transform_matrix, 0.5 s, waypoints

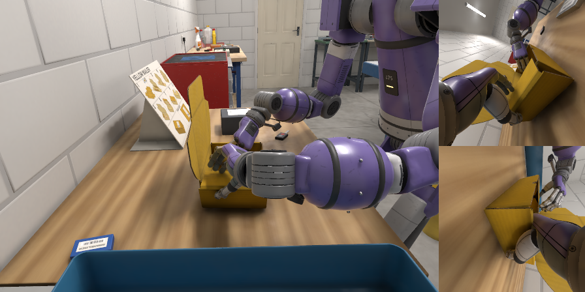R 493 -89 822, 68 -22 -70, 28 96 -3, 6, tips 13 33 123, 20 55 124, 4 53 126, -13 53 121. L 553 133 879, 46 -48 -75, 23 88 -42, 55, tips 15 -12 124, 22 -81 125, 4 -82 125, -12 -83 121. Base. Camera 650 695 1210, -16 -90 -39, -98 19 -4
right matrix: -0.675 0.283 0.681 0.493 0.177 0.959 -0.223 -0.089 -0.716 -0.030 -0.697 0.822; gripper: 0.006; thumb: 0.013 0.033 0.123; index: 0.020 0.055 0.124; middle: 0.004 0.053 0.126; ring: -0.013 0.053 0.121
left matrix: -0.858 0.228 0.461 0.553 -0.023 0.878 -0.478 0.133 -0.514 -0.421 -0.748 0.879; gripper: 0.055; thumb: 0.015 -0.012 0.124; index: 0.022 -0.081 0.125; middle: 0.004 -0.082 0.125; ring: -0.012 -0.083 0.121
base: 0.000 0.000 0.000

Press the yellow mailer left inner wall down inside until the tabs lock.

right matrix: -0.661 0.274 0.699 0.493 0.166 0.961 -0.219 -0.092 -0.732 -0.029 -0.681 0.814; gripper: 0.000; thumb: 0.016 0.044 0.120; index: 0.020 0.055 0.123; middle: 0.004 0.047 0.123; ring: -0.013 0.052 0.121
left matrix: -0.817 0.227 0.531 0.549 -0.080 0.867 -0.493 0.110 -0.572 -0.445 -0.690 0.872; gripper: 0.054; thumb: 0.016 -0.012 0.124; index: 0.021 -0.081 0.125
